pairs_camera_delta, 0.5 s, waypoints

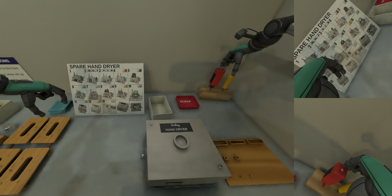R 437 -158 529, 0 75 66, 10 -65 75, 96, tips 15 -8 124, 21 102 125, 4 104 125, -13 105 122, -28 101 104. L -371 34 387, 0 75 66, -46 59 -67, 64, tips 15 -8 125, 23 -86 126, 6 -87 126, -10 -41 66, -21 -39 60. Base. Camera 481, 0 -75 -66

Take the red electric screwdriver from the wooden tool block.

R: position x=+0 y=-9 z=+12 grip=-33 thumb thumb_x=+0 thumb_y=+17 thumb_z=+1 index index_x=+0 index_y=-17 index_z=+0 middle middle_x=+0 middle_y=-17 middle_z=+0 ring ring_x=+0 ring_y=-17 ring_z=+0 little little_x=+0 little_y=-13 little_z=+5 | L: position x=+0 y=+0 z=+0 grip=+1 thumb thumb_x=+0 thumb_y=+1 thumb_z=+0 index index_x=+0 index_y=+0 index_z=+0 middle middle_x=+0 middle_y=+0 middle_z=+0 ring ring_x=+0 ring_y=+0 ring_z=+0 little little_x=+1 little_y=+0 little_z=+0 | base forward=+0 left=+0 turn_left=+0.0
